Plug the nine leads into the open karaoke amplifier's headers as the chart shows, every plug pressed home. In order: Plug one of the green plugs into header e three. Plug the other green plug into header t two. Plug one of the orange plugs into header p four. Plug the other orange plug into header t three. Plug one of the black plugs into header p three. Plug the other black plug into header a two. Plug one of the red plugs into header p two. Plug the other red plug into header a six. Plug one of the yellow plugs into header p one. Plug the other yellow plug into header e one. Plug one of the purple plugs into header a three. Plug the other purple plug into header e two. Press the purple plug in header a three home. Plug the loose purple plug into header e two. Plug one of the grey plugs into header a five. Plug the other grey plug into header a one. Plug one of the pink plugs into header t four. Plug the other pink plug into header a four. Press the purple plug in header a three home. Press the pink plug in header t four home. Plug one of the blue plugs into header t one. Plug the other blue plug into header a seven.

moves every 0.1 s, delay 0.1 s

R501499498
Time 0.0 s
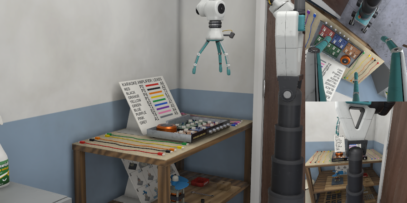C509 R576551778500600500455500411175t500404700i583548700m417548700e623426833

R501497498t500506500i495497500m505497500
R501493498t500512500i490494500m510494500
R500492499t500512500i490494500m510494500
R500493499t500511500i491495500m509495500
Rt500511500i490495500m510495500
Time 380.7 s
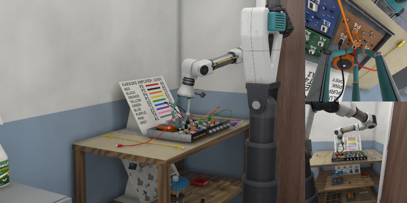C509 R536618790480598497446487417003t500484698i503501698m496501698e636522813

hold
hold
hold
R503500499501496498500
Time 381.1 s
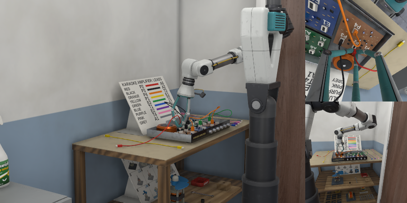C509 R536618790480598497446487417003t500484698i503501698m496501698e636522813

R505501498501493497500t500526490i467481480m533482481
R505501498501493497500t500527489i466480479m534481480
R503502498501495498500i465480479
R502503498m535481479
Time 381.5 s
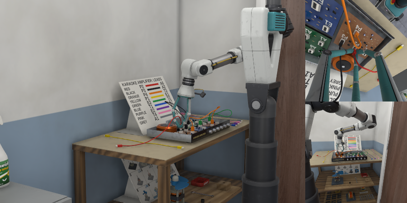C509 R537618790483599497451489414003t500485698i503502698m496501698e635522813

R501504499e499499500
R500505499e499499500
R500505499
R501507499
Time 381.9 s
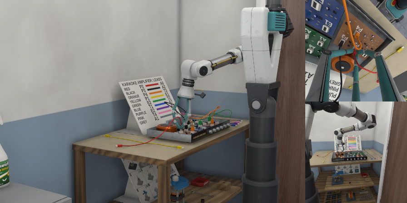C509 R537620789484599497452490413003t500485698i503502698m496502698e634522813

R501508499
R501509499
R501511499
R501511499
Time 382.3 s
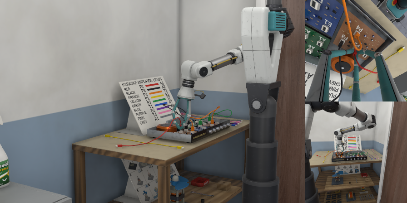C509 R537620790483599498452490413002t500486697i503503698m496502698e634522813

R501511499
hold
R501506498
hold
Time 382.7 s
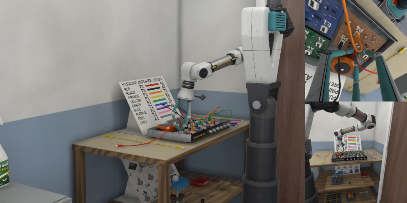C509 R537622790484599498452490413002t500486697i503503699m496503698e634523812

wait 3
R501503498t500518494i473483485m527484485
R501501498t500515495i477485487m523486488
R501500498t500511497i485490492m515491492
Rt500502501i501499498m500500498
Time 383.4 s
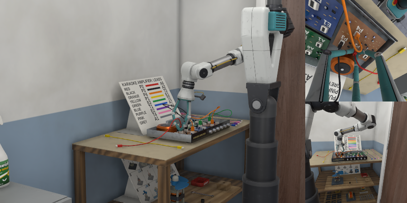C509 R537622790484599498452490413003t500486697i503503699m496503698e634523812

Rt500496503i512506501m489506501
Rt500495502i513506501m488506501
Ri512505502m490505502
Rt500497501i505502501
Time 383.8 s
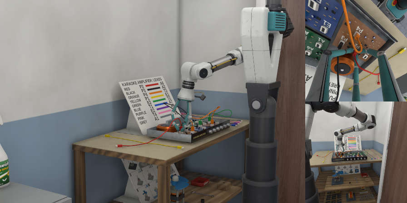C509 R538622790484599497452490413019t500482699i512507699m487507699e634523812

Ri501501500
R500498499t500497501i502501500m498501500
R500493499t500497500
R500487499
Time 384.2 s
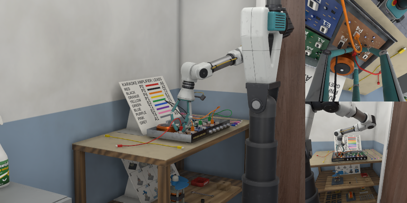C509 R538622789484599497452490413028t500479700i517510700m483510700e634523812

R500481499t500499499
R500477498t500500499
R499474496t500501500
R498470495t500502500
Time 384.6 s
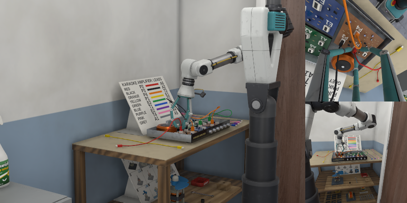C509 R538618790484599497452490413031t500477699i519510700m482510700e635521813

R497467494
R498464494
R498461496
R499461497e502483503
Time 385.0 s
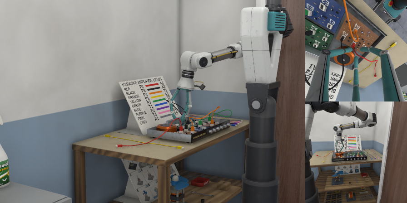C509 R537608788484599497452490413030t500479699i519510700m482510700e635518814

R500470498e504484503
Re503489502
hold
hold
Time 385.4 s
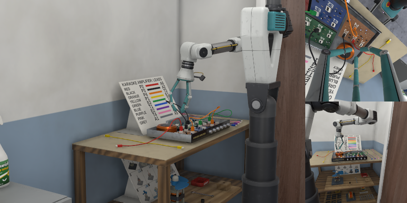C509 R537598788484599498452490413030t500479699i519510700m482510700e635513815

hold
R491487493501491500500t500503500i498499500m502499500
R481477486503480500500t500504499i494497498m505497498
R468474479505468500500t500502500i498499500m502499500
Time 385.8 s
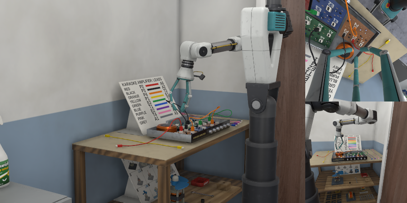C509 R536596787484599497456490411027t500480699i518510700m483510700e635513815

R461481474507460500500
R456491471507456500500
R453498469508455500500
R451504469507455501500
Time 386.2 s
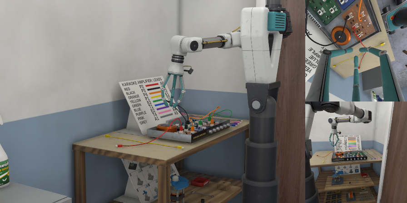C509 R523590780485599497498497400025t500481699i516509700m484509700e621511814

R449507469507455501500
R447511469507455501500e443502481
R446514469507455501500
R446517469507455501500
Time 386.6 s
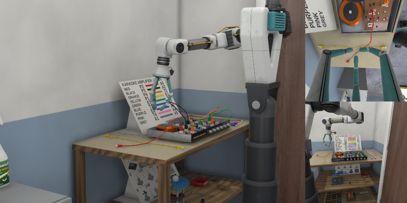C509 R506593770487599497547504412025t500481699i516509700m484509700e602512810

R446518469506455501500
R446519470506456501500
R446520471506456501500
R446521472506456501500
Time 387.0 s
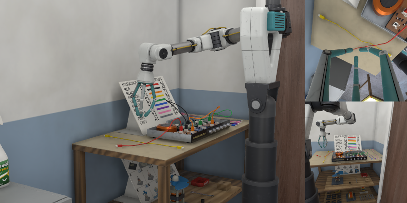C509 R488600761488599497583509445025t500481699i516509700m484509700e582514800

R446523474506455501500
R447526476506455501500
R450530479505458501500e458510450
R462536484504467501500
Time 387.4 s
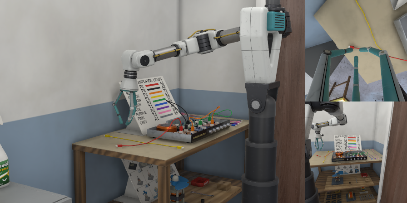C509 R470608753490599497599510493025t500481699i516509700m484509700e565516786

R475538490503478501500
R488535495502488501500
R496527498
R500516500
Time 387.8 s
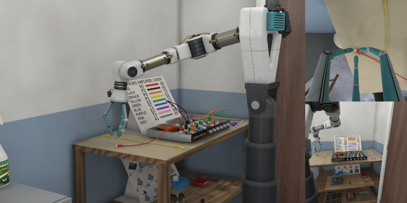C509 R462620751490600498598510518025t500481699i516509700m484509700e556522773

hold
R501502499
hold
hold
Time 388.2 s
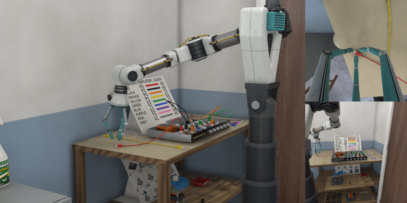C509 R462623751490599498598511519025t500481699i516509700m484509700e556524772

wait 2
R505503497500500502500t500501500i499500500
R509507495499500503500
R513512493498500503500
R514513493498500503500
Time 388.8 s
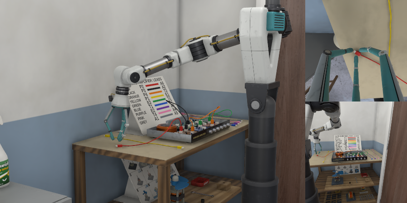C509 R463625750488599497597513519024t500482699i516509700m484509700e557525773

R510513494
R506513496
R502510498
R501508498
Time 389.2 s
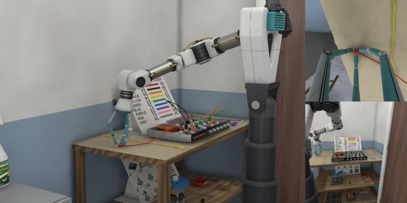C509 R466629749486599496597515519024t500482699i515509700m484509700e560528776

hold
hold
hold
Rt500505500i495497500m505498500
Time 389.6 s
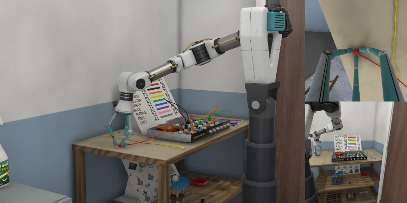C509 R466631748485599496597515519024t500482699i515509700m484509700e560529776

hold
Rt500500499m505497500
Rt500504498i497498498m503498498
Rt500505499i496497498m504497498
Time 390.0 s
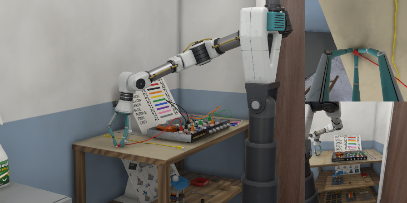C509 R466631748485599496597515519018t500482699i512507700m487507700e560529776

Rt500506499i496498498m504498498
hold
hold
hold
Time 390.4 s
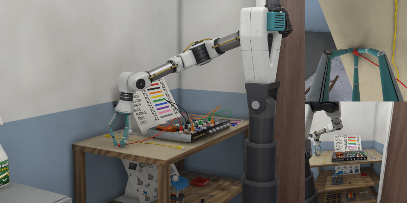C509 R466631748485599496597515519017t500483699i512506699m488507699e560529776

R501497499t500509497i491496497m509496497
R501494499t500510497i489495496m511494496
R501490499
R500486499i488495496m512494496
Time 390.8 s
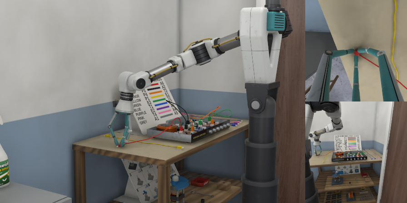C509 R466630748486599496597515519011t500490697i511505699m488505699e561529776

R500484498i489495496m511496496
R500484498
R500488499i489496496
hold
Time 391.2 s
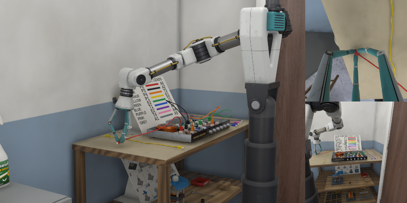C509 R466626748486599496597515519010t500490697i511504699m488505699e561527777

hold
hold
hold
R504491502500502501500
R509483507501505501500i489497496e509489515
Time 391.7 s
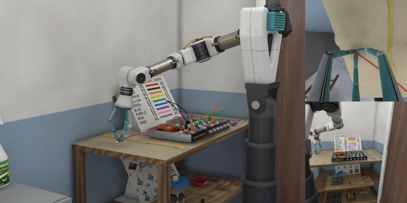C509 R466625748486599496597515519010t500490697i511504699m488505699e561526778

R519476517502510503500e520485529
R529476525502514504500
R538478533503519506500
R544481536503522507500
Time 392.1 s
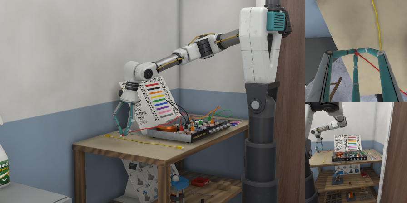C509 R472618754482598500598518508010t500490697i511504699m488505699e566522785

R547485537503524509500
R548490535504524510500
R548495533504524512500
R548498531504524513500
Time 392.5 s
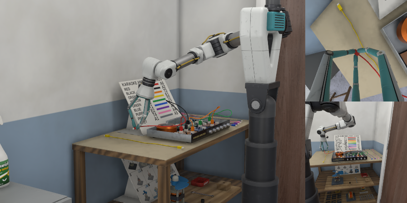C509 R486613767473596510594528483010t500490697i511504699m488505699e583521799

R549501531503524515500
R549503530503523516500m511497496
R545506527503520515500i488497496
R538509522503516513500
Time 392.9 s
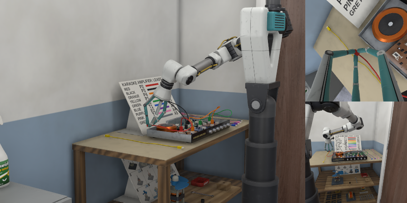C509 R502614779462590522581544461010t500490697i511504699m488505699e603526807

R525513514502510508500
R514515507501506505500
R505512502
Rm512497496
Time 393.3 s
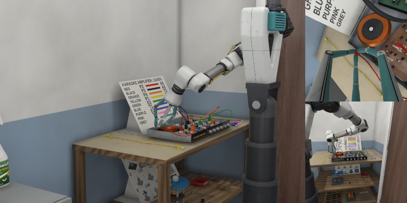C509 R510618784456585529571552453010t500490697i511505699m488505699e616531808

hold
hold
Ri488497496
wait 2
R500502498501500500500t500502500i491499497m509498497
R501505498502499502500t500500501i492500498m508499498
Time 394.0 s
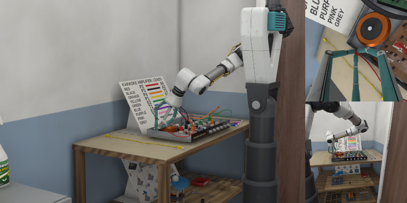C509 R510619784456585529571553453010t500490697i511505699m488505699e616532808

R502506497504499505500t500499500i494500498m507500498
R503505497506500509500t500498500m506500498
R505505496508500512500i495500498m505500498
R505507496509500514500i496500499
